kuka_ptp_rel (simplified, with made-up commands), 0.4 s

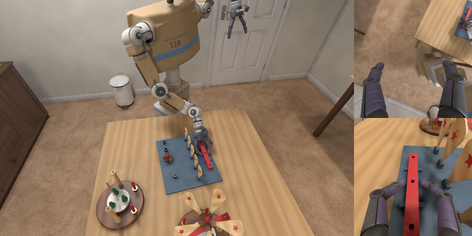R joints 25 4 -65 45 50 -48 146, 505 -281 26, 68 -47 -57, -57 -82 0, 30, tips 0 -24 146, 0 23 147. L joints 6 136 26 144 -46 30 -109, 290 303 459, 33 -11 -94, -23 -97 3, 126, tips 0 75 146, 0 -74 147. Torso joints 600. Base. Camera 811 -807 920, -49 50 -71, 74 67 -3

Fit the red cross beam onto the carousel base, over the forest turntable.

R: PTP_REL {A1 0.12, A2 -0.11, A3 0.15, A4 -0.42, A5 -0.33, A6 0.23, A7 0.24}
R: GRIP(6.4)
R: SET_thumb({thumb_x 0.0, thumb_y 6.6, thumb_z 0.9})
R: SET_index({index_x 0.0, index_y -7.2, index_z 0.0})
